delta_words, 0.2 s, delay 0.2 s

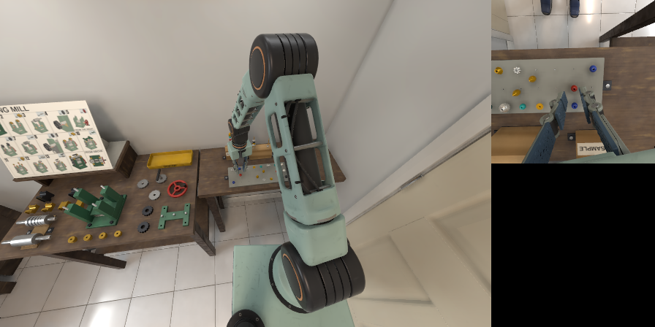R -26 677 497, 0 100 1, -93 0 -36, 27. Base. Camera 734, 0 79 62, 100 0 0

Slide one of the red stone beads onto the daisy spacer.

R left 2 down 2 near 1 tipaway 0 B500500500
